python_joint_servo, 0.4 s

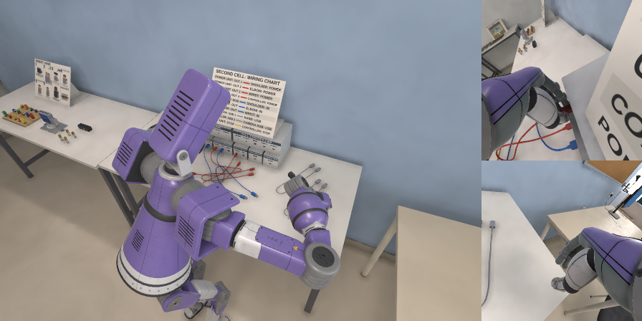R joints 92 72 -80 126 42 -85 97, 469 -305 192, 8 6 -100, 78 -62 3, 25, tips 15 26 125, 24 67 125, 7 67 125, -10 40 66. L joints 69 52 -40 66 25 -102 112, 500 557 124, 10 5 -99, 39 -92 -1, 6, tips 15 -36 124, 24 -58 125, 6 -57 124, -10 -41 59. Torso joints 469. Base. Camera -190 -595 1113, 48 54 -69, 72 -69 -3
right.servo_j([1.611, 1.252, -1.388, 2.206, 0.731, -1.489, 1.692])
right.gripper.move(0.025)
right.move_thumb(0.015, 0.026, 0.125)
right.move_index(0.024, 0.067, 0.125)
right.move_middle(0.007, 0.067, 0.125)
right.move_ring(-0.010, 0.040, 0.066)
left.servo_j([1.209, 0.916, -0.696, 1.154, 0.435, -1.784, 1.955])
left.gripper.move(0.006)
left.move_thumb(0.015, -0.036, 0.124)
left.move_index(0.024, -0.058, 0.125)
left.move_middle(0.006, -0.057, 0.124)
left.move_ring(-0.010, -0.041, 0.059)
torso.move(0.469)
base.move(0.000, 0.000, 0.000)

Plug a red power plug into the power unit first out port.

right.servo_j([1.611, 1.251, -1.388, 2.205, 0.731, -1.488, 1.692])
right.gripper.move(0.026)
right.move_thumb(0.015, 0.027, 0.125)
right.move_middle(0.007, 0.066, 0.125)
left.servo_j([1.218, 0.908, -0.699, 1.139, 0.429, -1.781, 1.949])
left.gripper.move(0.000)
left.move_thumb(0.019, -0.067, 0.109)
left.move_index(0.020, -0.042, 0.118)
left.move_middle(0.006, -0.043, 0.118)
left.move_ring(-0.010, -0.042, 0.056)
